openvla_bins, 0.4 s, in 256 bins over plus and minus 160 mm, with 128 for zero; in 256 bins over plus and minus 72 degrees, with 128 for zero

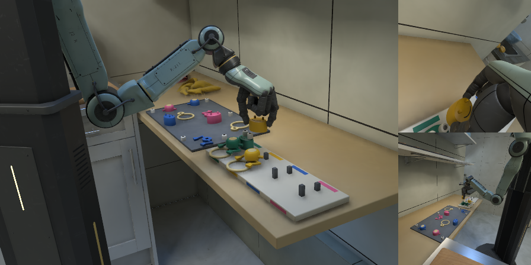R 169 -36 1122, 8 92 37, 88 11 -47, 30, tips 20 22 149, 19 89 150, 8 54 75, -14 52 68. Base. Camera 493, -8 -93 -36

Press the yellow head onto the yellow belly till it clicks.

137 163 93 131 163 142 33 128 128 128 128 128 128 128 128 128 128 128 128 128 128 128
